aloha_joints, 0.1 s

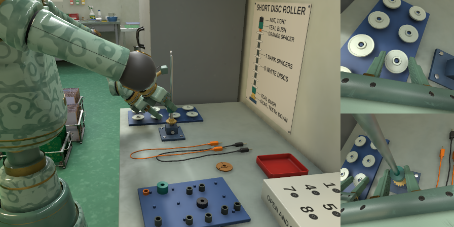R joints 70 12 -101 94 38 -78 -74, 516 44 118, 69 23 -69, 32 -95 1, 30. L joints 62 39 -107 102 22 -77 -51, 496 193 32, 72 6 -69, 9 -100 1, 50. Torso joints 376. Base. Camera 211 -945 501, 27 89 -37, 96 -29 0
[1.085, 0.675, -1.865, 1.779, 0.391, -1.352, -0.894, 0.45, 1.229, 0.209, -1.763, 1.637, 0.659, -1.357, -1.283, 0.27, 0.376, 0.000, 0.000, 0.000]

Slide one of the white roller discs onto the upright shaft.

[1.094, 0.685, -1.859, 1.801, 0.409, -1.363, -0.901, 0.43, 1.198, 0.199, -1.782, 1.592, 0.613, -1.307, -1.285, 0.23, 0.376, 0.000, 0.000, 0.000]
